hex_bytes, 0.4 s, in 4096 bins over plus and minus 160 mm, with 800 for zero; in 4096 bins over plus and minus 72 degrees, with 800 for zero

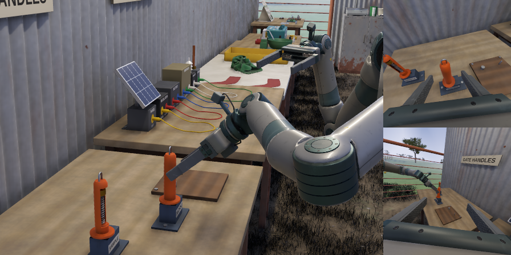R 287 285 1664, -70 21 -69, -70 0 71, 128. L -21 471 1203, -70 66 26, 35 0 94, 90. Base. Camera 627, 1 29 96, 100 -2 0

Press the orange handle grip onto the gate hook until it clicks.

8008008008008008000007887FB4C27FF8047FF4CF800800800
